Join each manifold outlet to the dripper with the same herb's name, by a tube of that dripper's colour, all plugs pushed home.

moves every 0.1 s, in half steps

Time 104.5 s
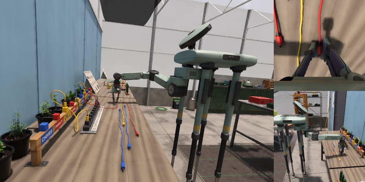C509 R454583582499600502406500465019e543513597

hold
hold
hold
hold
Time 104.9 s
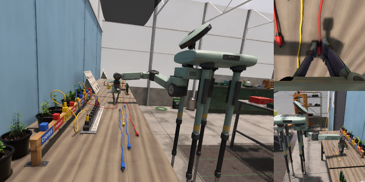C509 R454583583499600502406500465013e543513597

hold
hold
hold
hold
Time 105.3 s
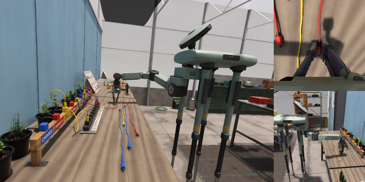C509 R454583582499600502406500465012e543513597

hold
R500472500500502500500
R497440499496504499500
R494402500488508496500
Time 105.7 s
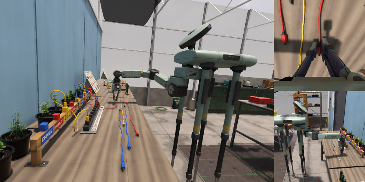C509 R454575582500600500406499467012e543511597

R487384500478512491500
R478380497466520489500
R471388498460528489500
R467406497456530490500
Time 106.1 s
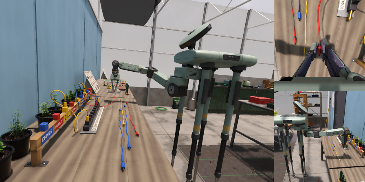C509 R449551582504597476402500482012e537507592

R463420498455532493500
R459432498456536495500
R455438499457536499500
R453444498460538502500
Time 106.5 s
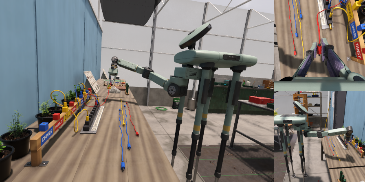C509 R441537582496585447400499507012e526509586

R451450499461540504500
R449454501462540505500
R446456503463542509500
R443458501466544512500
